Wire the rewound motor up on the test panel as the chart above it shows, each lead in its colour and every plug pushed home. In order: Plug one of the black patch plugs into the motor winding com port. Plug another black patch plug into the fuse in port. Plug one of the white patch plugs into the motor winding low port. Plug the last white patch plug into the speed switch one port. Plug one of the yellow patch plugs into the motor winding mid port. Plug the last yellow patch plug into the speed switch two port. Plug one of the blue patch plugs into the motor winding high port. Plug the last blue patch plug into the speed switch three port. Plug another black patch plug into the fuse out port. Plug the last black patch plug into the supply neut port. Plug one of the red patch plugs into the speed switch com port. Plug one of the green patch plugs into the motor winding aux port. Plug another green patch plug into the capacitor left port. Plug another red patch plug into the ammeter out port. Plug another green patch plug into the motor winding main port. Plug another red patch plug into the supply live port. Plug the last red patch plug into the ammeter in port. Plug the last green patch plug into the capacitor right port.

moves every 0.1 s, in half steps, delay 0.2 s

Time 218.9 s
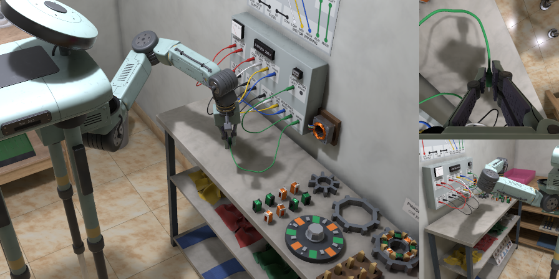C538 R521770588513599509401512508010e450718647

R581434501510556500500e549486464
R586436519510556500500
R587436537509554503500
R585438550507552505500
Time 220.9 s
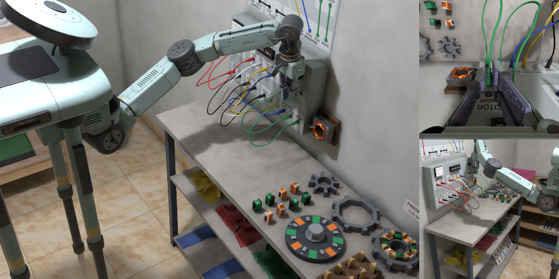C538 R567738606510599506446500584010e480714622

R511494504511500482500
R511494506516500473500e465490534
R513496508516500471500e463488534
R516496510511502478500
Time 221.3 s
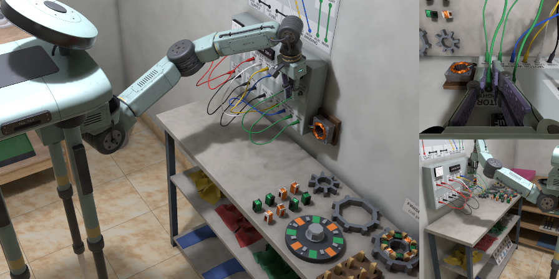C538 R569738608517598511445500584010e479714623

R520498511506502487500
R520498511505500493500
R513498506
R507498503
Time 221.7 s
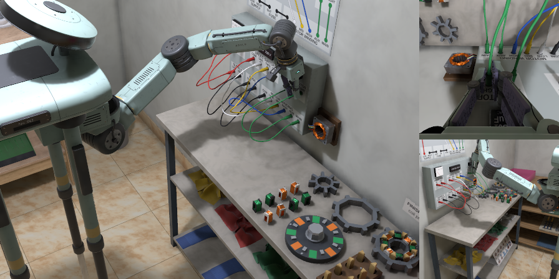C538 R570738609527595517446501584010e474713627

R500498498
R498498498
hold
hold
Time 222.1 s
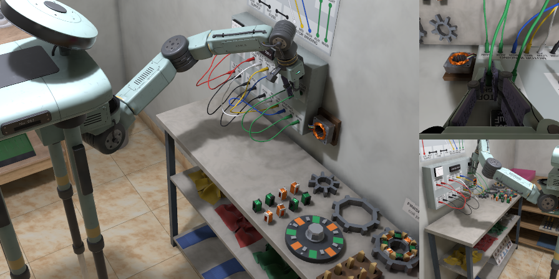C538 R570738609528594518446500584010e474713627

R500498498500500498510
R500498498500500498508
hold
hold
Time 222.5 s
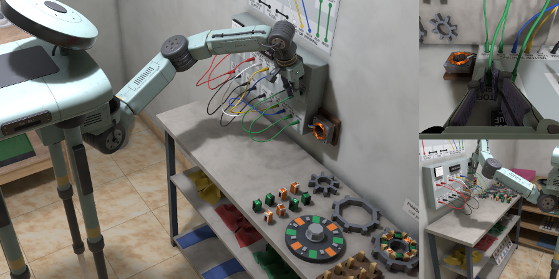C538 R570738608529594518445501584012e474713628

R498498500500500500505
R496488499
R489476494
R474464486501500496500
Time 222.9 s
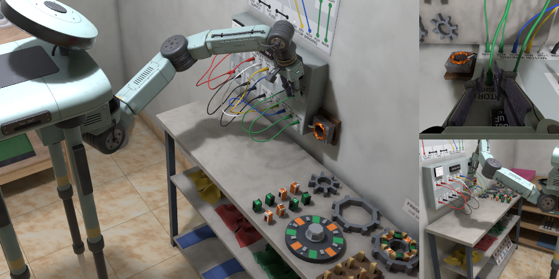C538 R570737608529594518446501584023e473712628

R454460479503500493540
R430456477504500487540e453492538
R412456481504500485540
R401458489503500483540
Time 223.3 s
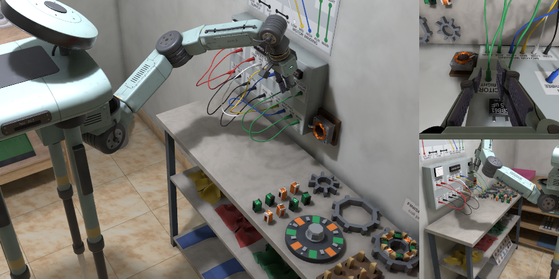C538 R563730605533593519446502584030e470710629

R396458492501500484540
R397460492501500484540
R404466495502500486540e424496534
R416470495502500488540e433496527
